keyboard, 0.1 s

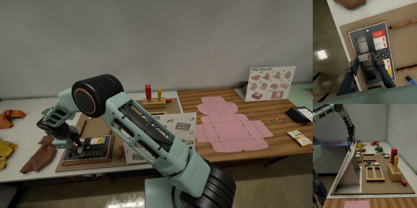R -451 674 275, -9 100 0, -8 0 100, 43. Base. Camera 780, 0 73 69, 100 0 0

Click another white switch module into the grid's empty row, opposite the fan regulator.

> f3 x9
